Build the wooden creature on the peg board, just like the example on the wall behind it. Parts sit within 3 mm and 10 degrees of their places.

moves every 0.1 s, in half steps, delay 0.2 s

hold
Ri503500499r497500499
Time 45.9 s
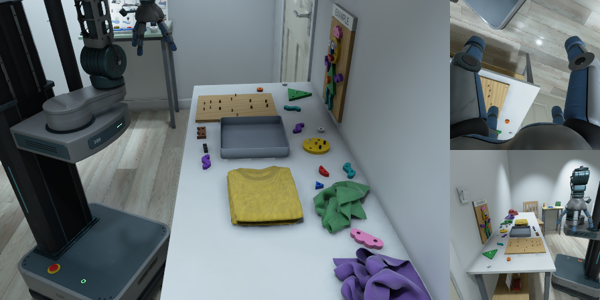C533 R425602610500600500541500591160t500407658i593500658m500593658r407500658e396529544

Ri511500495r489500495
Ri518500490r482500490
Ri521500487r479500487
hold
Ri513500491r487500491
Ri508500494r492500494
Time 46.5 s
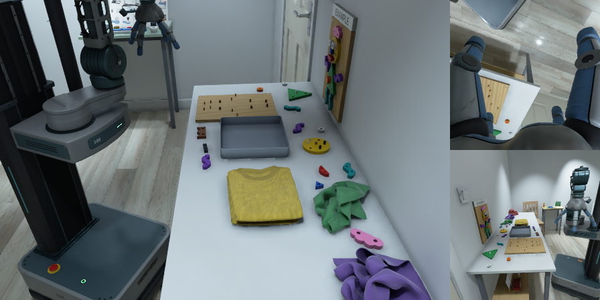C533 R425602610500600500541500591160t500407658i611500648m500593658r389500648e396529544

Ri507500494r493500494
Rt500501500i505500496m500499500r495500496
R509500491t500512500m500488500
R522500478
R542500458500498500500t500511500m500489500
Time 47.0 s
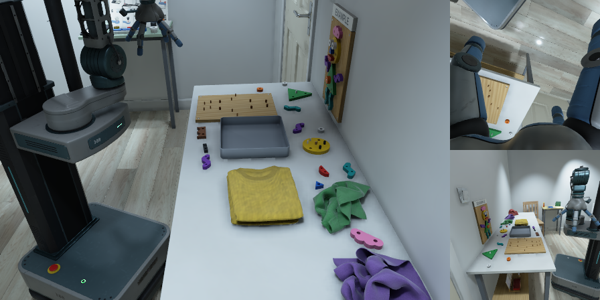C533 R425602610500600500541500591160t500407658i623500639m500593658r377500639e396529544

R563500436500496500500t500510499m500490499
R577500417500496500500t500511500m500489500
R584498404500496500500t500511500m500489500
R581500398500494500500t500512500m500489500
R579500394500494500500t500511500m500489500
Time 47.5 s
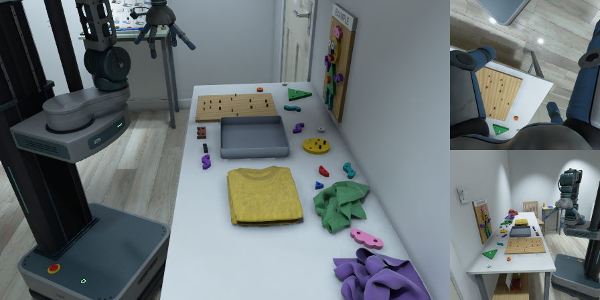C533 R440602595500600500538500592129t500427658i624500638m500574658r376500638e398529537

R573500391498494500500t500511500m500489500
R568498387498494498500t500512500m500489500
R562498384498492498500t500511500m500489500
R557500380498492498500t500505500m500490500
R551500377500492500500t500504500m500495500
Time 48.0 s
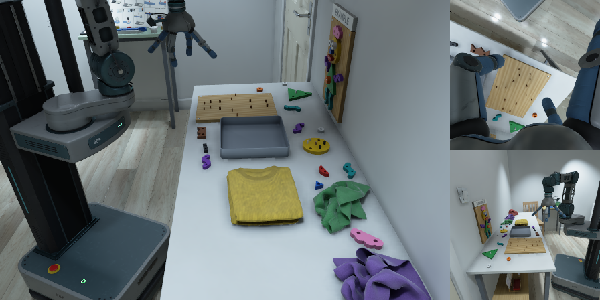C533 R459602566500600500532500595096t500444658i624500638m500559658r376500638e401529525

R545500375500494500500t500501500m500499500
R537500374498494500500t500508499i499500501m500492499r501500501
R531504375498492498500t500501499i499500500m500498499r501500500
R525508371498492498500t500506499i498500501m500490498r502500501e501500468
R518516370498492500500t500497500i500500499m500501500r500500499e503500470
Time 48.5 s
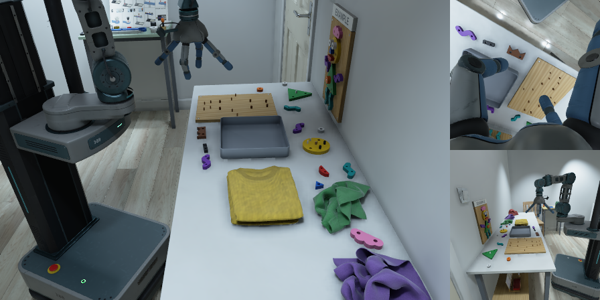C533 R471602534500600500525500597079t500452657i624500638m500550658r376500638e403529514

R513526374498494500500i501500499r499500499
R507538379500494500500i501500500m500504501r499500500
R502552389500494498500i501500500r499500500
R499566404498494498500
R497576424498496498500
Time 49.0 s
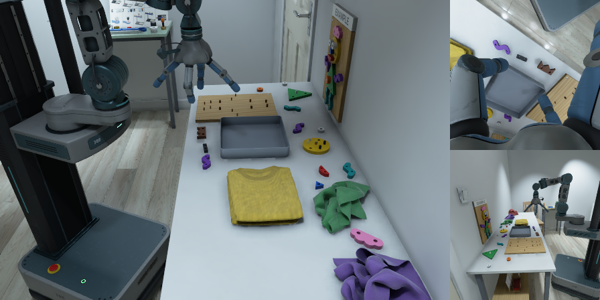C533 R475609500499600501519499598080t500450657i624500638m500549657r376500638e405529504

R497586444498496500500
R497586464
R498580480498498498500
R499562492
R500542500
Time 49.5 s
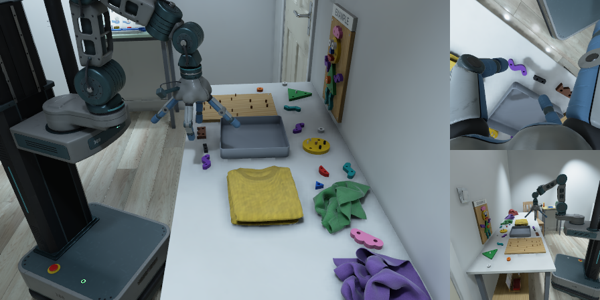C533 R474630484499600500515500599081t500450657i624500638m500550658r376500638e412529496

R500522502
R500508502500498500500
hold
R500498500500500500500
hold
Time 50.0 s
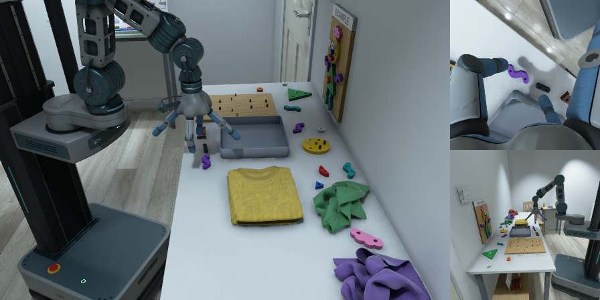C533 R474638484500600500514500599081t500450657i624500638m500550658r376500638e417530495

R502498500
R512492499
R524490498
R528508497
R526532498500498500500
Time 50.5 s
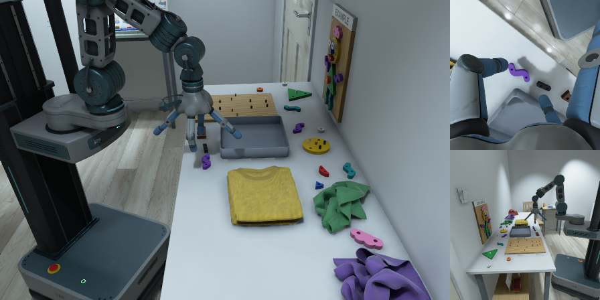C533 R476637483500600500514500599081t500450657i624500638m500550658r376500638e418530495

R518552498
R510558499
R504546500
R500528500
R498512500
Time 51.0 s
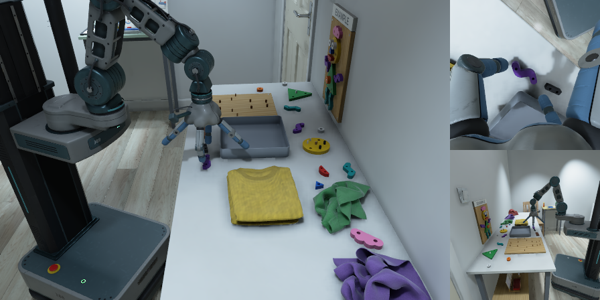C533 R481647483500600500513500599081t500450657i624500638m500550658r376500638e428533493

hold
hold
R500502500
R500508498
R500516498
R500522498
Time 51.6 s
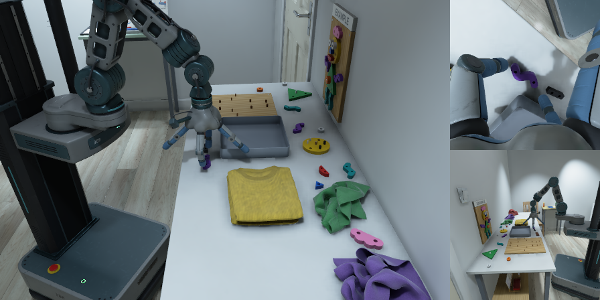C533 R481650483500600500513500599081t500450657i624500638m500550658r376500638e431534493

R500524500
R500522500
R500518500
hold
hold
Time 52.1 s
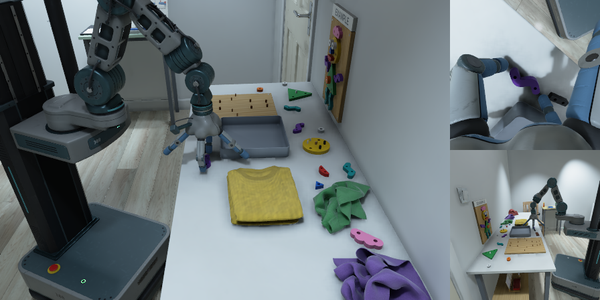C533 R481655483500600500513500599081t500450657i624500638m500550658r376500638e435535492

R500502500t500504500m500495500
R500500500
Rt500504500
Rt500504500m500495500
Rt500504500m500495500
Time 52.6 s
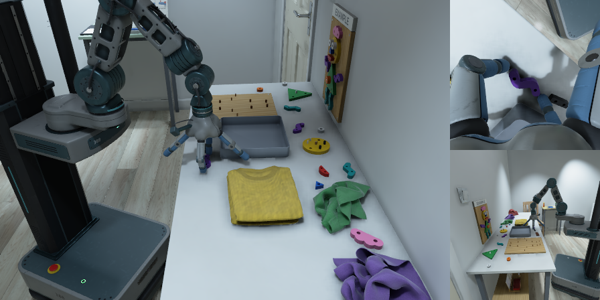C533 R481656483500600500513500599075t500453657i624500638m500547657r376500638e435536492

Rt500504500m500495500
Rt500504500m500495500
Rt500500501m500499500
Rt500503499i499500501m500494498r501500501
Rt500506498i495500504m500488497r505500504
Ri493500506r507500506
R500492500t500507498
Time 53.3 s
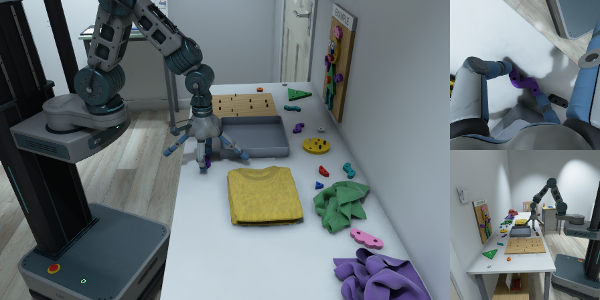C533 R481656483500600500513500599067t500458657i624500638m500543657r376500638e435535492

R500476500i493500505r507500505
R503454508i493500505r507500505
R506436524t500506499i493500505r507500505
R514432547i493500505r507500505
R523442574i493500505r507500505
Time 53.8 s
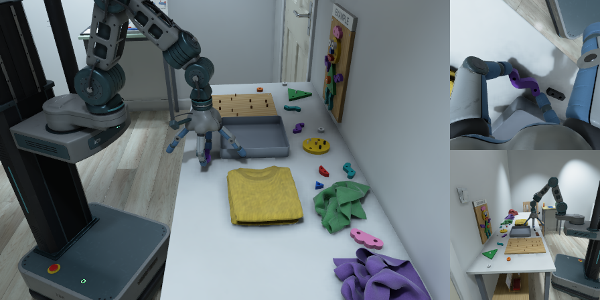C533 R481649484500600500513500599065t500458657i614500646m500542657r386500646e431534493

R531458598i493500504r507500504
R534476611i493500504r507500504
R537490617500494500500
R537498619500486500500i494500503r506500503
R537500619502480500500
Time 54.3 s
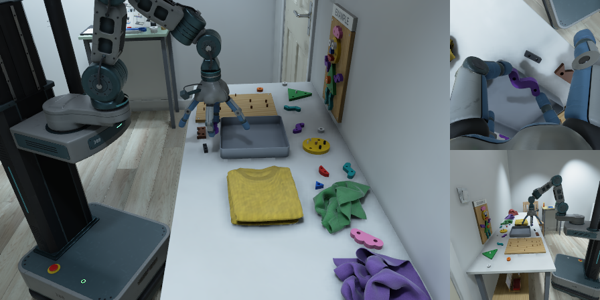C533 R488638507500600500513500599065t500458657i604500653m500542657r396500653e428532503

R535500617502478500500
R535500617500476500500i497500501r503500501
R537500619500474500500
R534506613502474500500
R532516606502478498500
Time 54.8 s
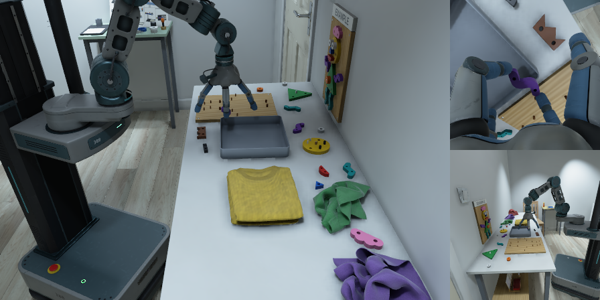C533 R498637538500600499494501600065t500458657i598500655m500542657r402500655e437535519

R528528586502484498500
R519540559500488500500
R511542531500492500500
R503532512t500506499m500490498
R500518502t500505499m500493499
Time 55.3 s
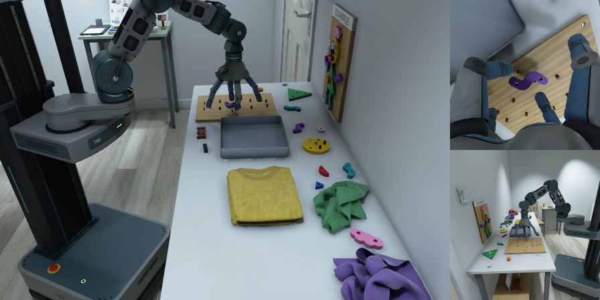C533 R505645561499600499477501597052t500463656i597500656m500535655r403500656e448544535

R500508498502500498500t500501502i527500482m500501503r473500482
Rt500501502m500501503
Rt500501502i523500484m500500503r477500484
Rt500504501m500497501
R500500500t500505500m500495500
